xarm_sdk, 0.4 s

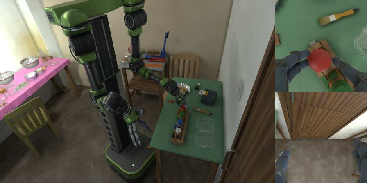R 525 -300 389, 69 -13 -72, 27 -87 41, 126, tips 0 -75 146, 12 74 147, -12 74 147. L 451 264 110, 6 37 -93, 95 -32 -7, 46, tips 0 32 145, 12 -31 146, -12 -31 146. Base. Camera 918 -687 1091, -57 56 -61, 76 64 -11
right.set_servo_cartesian([524.8, -299.5, 389.1, 150.1, -34.2, 35.2])
right.set_gripper_position(850)
right.move_thumb(0.0, -74.8, 145.6)
right.move_index(11.5, 73.7, 146.7)
right.move_middle(-11.5, 73.7, 146.7)
left.set_servo_cartesian([450.6, 264.4, 110.4, -175.9, -21.9, 70.0])
left.set_gripper_position(307)
left.move_thumb(0.0, 32.0, 145.1)
left.move_index(11.5, -30.8, 146.4)
left.move_middle(-11.5, -30.6, 146.5)
base.move(0.0, 0.0, 0.0)

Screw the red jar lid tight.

right.set_servo_cartesian([524.7, -299.6, 389.1, 150.1, -34.2, 35.2])
right.move_index(11.5, 73.6, 146.8)
right.move_middle(-11.5, 73.6, 146.8)
left.set_servo_cartesian([449.7, 264.5, 109.9, -176.1, -22.4, 68.7])
left.set_gripper_position(246)
left.move_thumb(0.0, 28.0, 145.1)
left.move_index(11.5, -25.8, 146.4)
left.move_middle(-11.5, -25.6, 146.5)
base.move(-0.1, 0.0, 0.0)
